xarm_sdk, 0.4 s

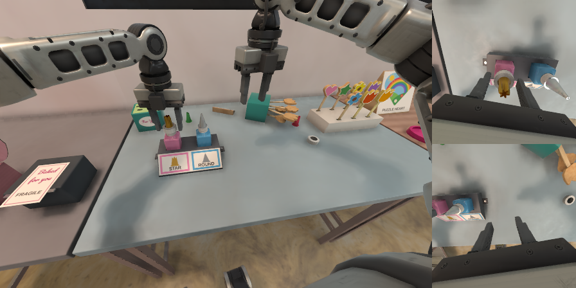R 465 -230 202, 0 0 -100, 6 -100 0, 47. L 507 14 125, 0 0 -100, -26 -97 0, 55. Base. Head -16 42. Camera 120 -23 378, 71 -20 -67, -27 -96 0
right.set_servo_cartesian([465.2, -229.6, 202.5, -179.9, 0.2, 3.2])
right.set_gripper_position(366)
left.set_servo_cartesian([506.5, 14.3, 124.9, -180.0, -0.1, -14.9])
left.set_gripper_position(424)
base.move(0.0, 0.0, 0.0)
head.move(-15.9, 42.1)

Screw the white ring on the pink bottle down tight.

right.set_servo_cartesian([465.1, -229.8, 202.4, -179.9, 0.2, 3.2])
left.set_servo_cartesian([506.5, 14.3, 125.7, -180.0, -0.1, 34.8])
base.move(-0.2, 0.0, 0.0)
